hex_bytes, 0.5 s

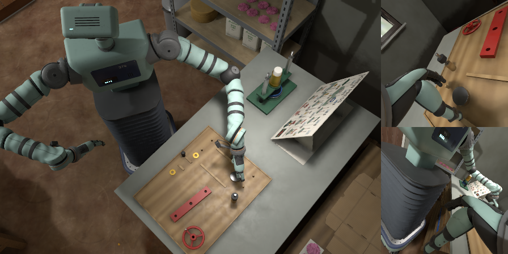R -503 1270 545, -8 96 26, 86 -7 51, 81, tips 13 -10 103, 18 89 104, 3 90 105. L 126 1375 466, 0 100 1, -23 -1 97, 68, tips 13 2 104, 18 -80 105, 3 -79 105. Base. Camera 1447, -5 89 45, 100 6 0

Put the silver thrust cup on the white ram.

8008008008008008000008008008008008008008008008008537BC8C47F68027EA266800800800800800800800800800800800800
